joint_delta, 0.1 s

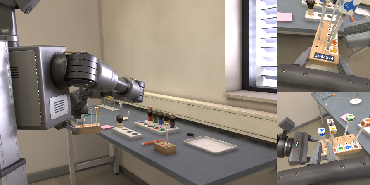R joints 70 16 -85 105 -41 -57 -67, 595 44 153, 71 42 -57, 50 -87 -1, 17. L joints 48 31 -57 90 -42 -13 -123, 617 68 73, 41 -71 -58, -86 -51 1, 70. Torso joints 690. Camera -829 -696 478, 96 26 -13, 25 -97 -5

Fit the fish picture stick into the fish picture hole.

R497498492476533521476500 L498501501502504502498490
